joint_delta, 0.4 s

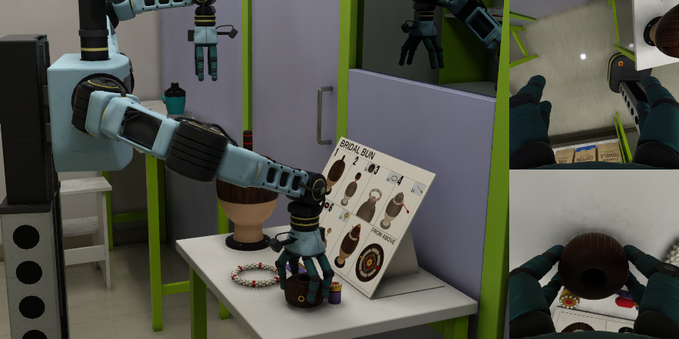R joints 77 54 -102 93 81 -68 -80, 478 -278 37, 0 0 -100, -52 86 0, 67, tips 19 -42 131, 19 41 131, -19 43 131, -19 -44 131. L joints 24 125 -3 113 -51 97 -73, 329 395 409, 0 0 -100, 0 -100 0, 112, tips 19 66 131, 19 -66 131, -19 -66 131, -19 66 131. Torso joints 653. Base. Camera 178 -1694 665, 13 96 -25, 99 -14 0

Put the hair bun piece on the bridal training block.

R584535507562544427509485t499512500i500479498m500477498r500525498 L498502504496503504499500 T497 B500500500
